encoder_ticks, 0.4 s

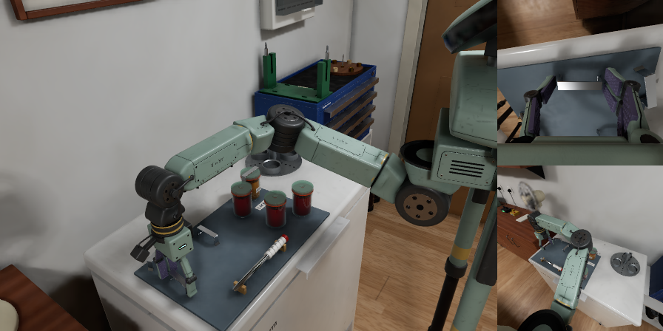R joints 6 109 -92 83 -71 90 6, 686 340 32, 0 0 -100, 94 -34 0, 78. Torso joints 582. Base. Camera 256 806 659, 40 -77 -50, -90 -43 -6
2117,3287,996,2991,1240,3075,2121,78,582,0,0,2048

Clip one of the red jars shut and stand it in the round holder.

2117,3287,996,2992,1240,3074,2121,54,582,0,0,2048
